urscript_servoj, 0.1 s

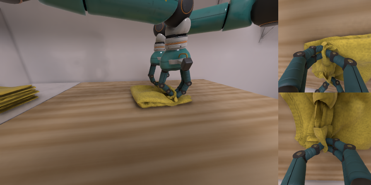R joints 99 66 -67 84 89 -89 -43, 586 -262 38, -1 0 -100, 11 99 0, 1, tips 0 -9 143, 12 9 145, -12 9 145. L joints 118 4 -75 67 -98 79 159, 443 -246 37, 9 -18 -98, 33 93 -14, 2, tips 0 10 143, 12 -11 145, -12 -9 145. Torso joints 371. Base. Head -18 20. Camera 182 -29 154, 89 -29 -34, -31 -95 0
servoj([1.7283, 1.1450, -1.1621, 1.4662, 1.5612, -1.5536, -0.7509]) # right
rq_move(254) # right
set_thumb([0.000, -0.009, 0.143]) # right
set_index([0.012, 0.009, 0.145]) # right
set_middle([-0.012, 0.009, 0.145]) # right
servoj([2.0672, 0.0695, -1.3010, 1.1615, -1.7138, 1.3747, 2.7777]) # left
rq_move(250) # left
set_thumb([0.000, 0.010, 0.143]) # left
set_index([0.012, -0.011, 0.145]) # left
set_middle([-0.012, -0.009, 0.145]) # left
set_torso([0.371])
set_base([0.000, 0.000, 0.0000])
set_head([-0.3152, 0.3507])

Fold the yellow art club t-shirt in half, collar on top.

servoj([1.7288, 1.1441, -1.1623, 1.4645, 1.5607, -1.5535, -0.7518]) # right
rq_move(255) # right
set_thumb([0.000, -0.002, 0.140]) # right
set_index([0.012, 0.003, 0.143]) # right
set_middle([-0.012, 0.003, 0.143]) # right
servoj([2.0686, 0.0644, -1.3005, 1.1516, -1.7132, 1.3739, 2.7724]) # left
rq_move(255) # left
set_thumb([0.000, 0.002, 0.140]) # left
set_index([0.012, -0.004, 0.142]) # left
set_middle([-0.012, -0.003, 0.143]) # left
set_base([0.000, 0.000, 0.0001])
set_head([-0.3161, 0.3535])
